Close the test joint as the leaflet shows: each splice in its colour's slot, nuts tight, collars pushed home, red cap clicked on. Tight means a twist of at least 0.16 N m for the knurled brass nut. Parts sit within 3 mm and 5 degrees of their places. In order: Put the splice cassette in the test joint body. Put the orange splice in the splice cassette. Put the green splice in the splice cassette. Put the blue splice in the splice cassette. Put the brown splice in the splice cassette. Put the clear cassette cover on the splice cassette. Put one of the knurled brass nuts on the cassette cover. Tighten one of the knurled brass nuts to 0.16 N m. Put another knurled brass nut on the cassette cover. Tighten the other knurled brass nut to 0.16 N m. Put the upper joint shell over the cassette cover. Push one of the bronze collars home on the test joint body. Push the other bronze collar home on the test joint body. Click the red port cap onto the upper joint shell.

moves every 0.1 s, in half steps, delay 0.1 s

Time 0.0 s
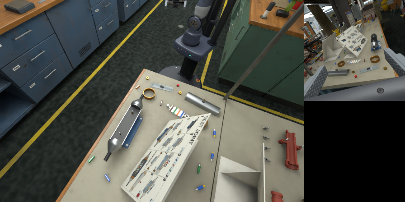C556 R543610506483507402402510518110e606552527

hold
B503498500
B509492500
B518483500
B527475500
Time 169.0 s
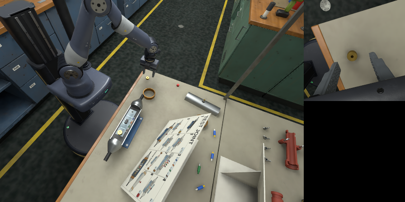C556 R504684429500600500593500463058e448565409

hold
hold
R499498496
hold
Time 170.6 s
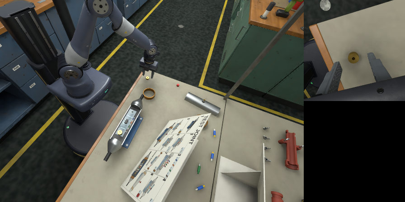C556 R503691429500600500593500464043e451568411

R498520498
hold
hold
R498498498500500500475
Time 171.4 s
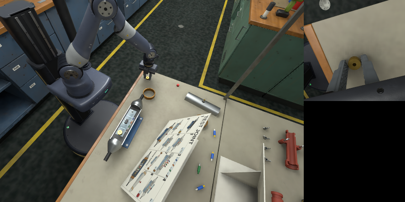C556 R503694429500600500593500464022e453569411

R498498500500500500493
hold
R500490500
R500482498
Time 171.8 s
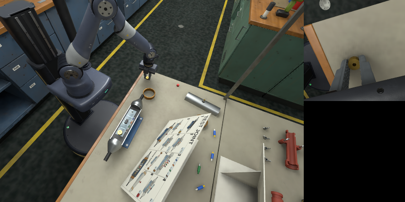C556 R502694429500600500593500464021e453569411

R498468498
R498458498
R500460498
R500470498
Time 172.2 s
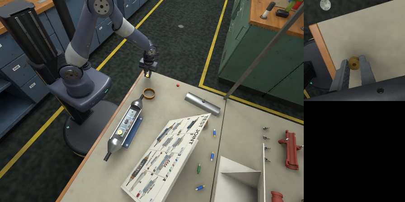C556 R503687429500600500593500464021e448565410

R498484500
hold
hold
R500498498
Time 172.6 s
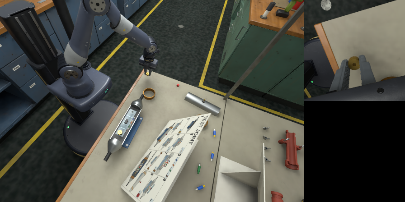C556 R502684429500600500593500464021e447565410

hold
hold
hold
hold
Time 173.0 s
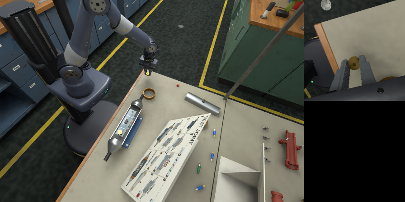C556 R503684429500600500593500464021e447565410

hold
hold
hold
hold
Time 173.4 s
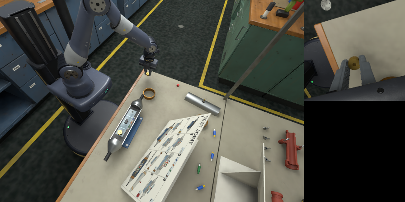C556 R503684429500600500593500464021e447565410

hold
hold
R493488479500490500500
R486478456500478500500
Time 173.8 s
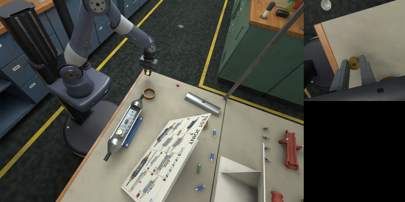C556 R503684429500600500593500464021e446564409

R480468437500470500500
R480464429500466498500
R479462423500464498500
R476460419500462498500
